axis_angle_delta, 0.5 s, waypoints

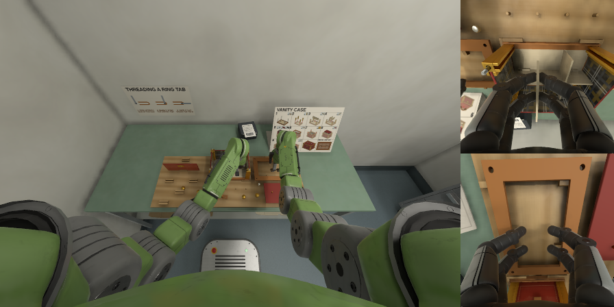R 565 -267 63, 0 0 -100, -100 0 0, 34, tips 19 -25 147, 18 25 147, -18 25 146, -18 -25 146. L 532 -31 136, 26 0 -97, 1 100 0, 0, tips 19 7 146, 18 -6 146, -18 -6 146, -18 7 146. Base. Head 0 56. Camera 105 -1 880, 56 0 -83, 0 -100 0

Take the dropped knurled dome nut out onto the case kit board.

right position: 0.0 0.0 0.0; gripper: 3.4; thumb: 0.0 0.0 -0.1; index: 0.0 0.0 -0.1; middle: 0.0 0.0 0.0; ring: 0.0 0.0 0.0
left position: 0.0 0.0 -1.2; rotation: -0.21 0.75 -0.62 0.8; thumb: 0.0 -2.6 -1.7; index: 0.0 3.9 -3.1; middle: 0.0 3.6 -2.5; ring: 0.1 -3.4 -2.2
base: 0.0 0.0 0.0
head: 0.2 0.0
